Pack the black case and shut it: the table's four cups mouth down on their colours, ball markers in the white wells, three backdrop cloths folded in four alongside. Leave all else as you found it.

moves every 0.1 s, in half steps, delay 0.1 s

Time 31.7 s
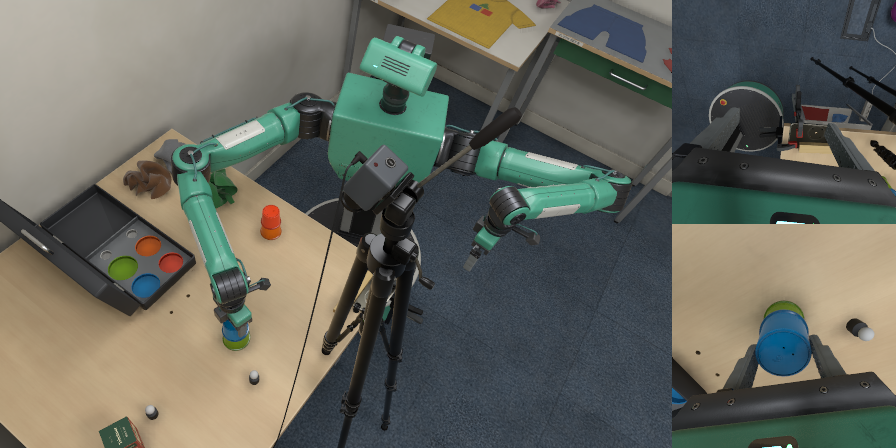C554 R464828394500600499565500424064e428769481 L625783433500600500436500423110e709748469

hold
hold
hold
R500488502
R500476502
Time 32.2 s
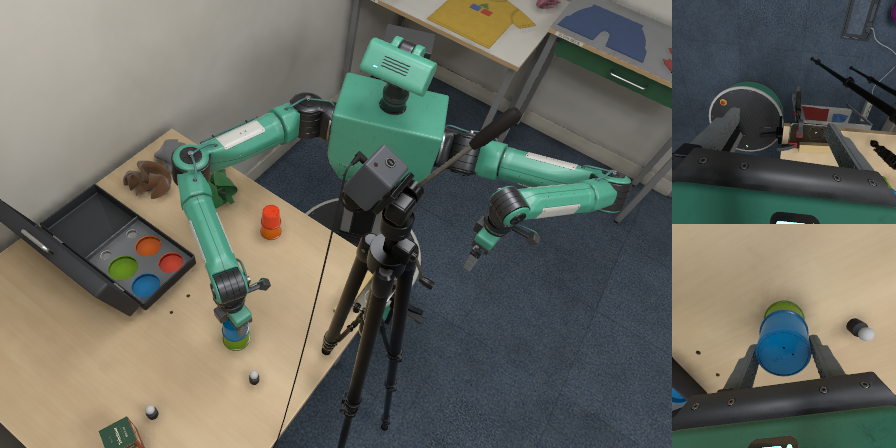C554 R464828394500600500565500424063e429768481 L625783433500600500436500423110e709748469

R500466502500502500500
R495462505
R473470516e487486517
R447480530e473490534
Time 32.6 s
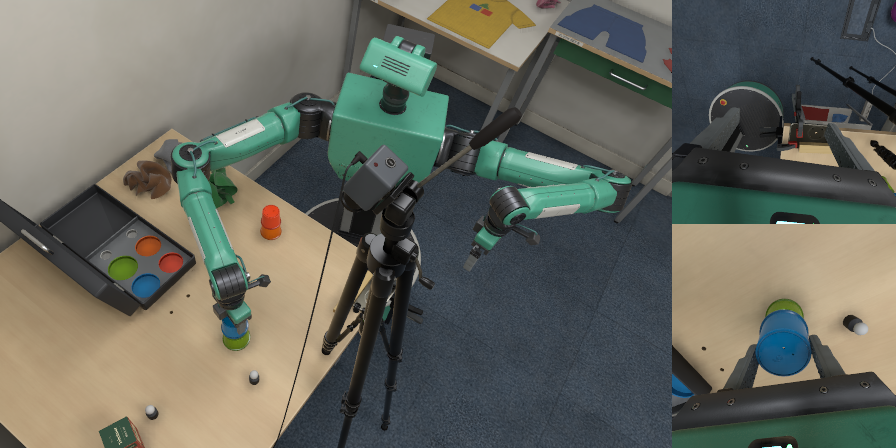C554 R463822394500600500564500423063e428765482 L625783433500600500436500423110e709748469

R424494541e463500548
R415502545e462506552
R412504546e464506553
R412502546e466506555
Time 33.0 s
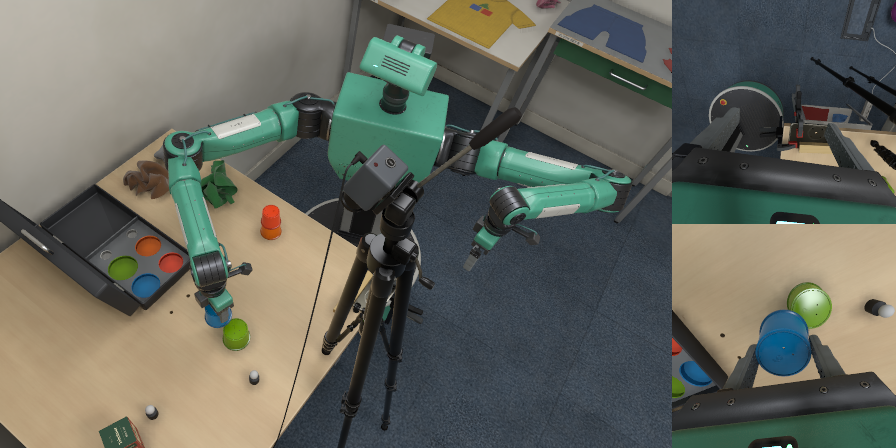C554 R447821402500600500564500423063e419765494 L625783433500600500436500423110e709748469

R412502546e471504550
R414504546
R412504546
R412504546
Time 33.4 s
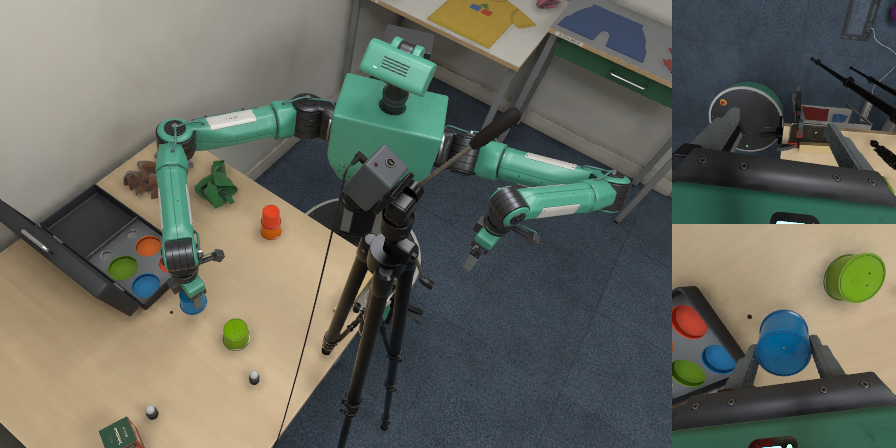C554 R429822412500600500564500423063e413767506 L625783433500600500436500423110e708749469

R414504546
R414506546
R421510542
R431514538
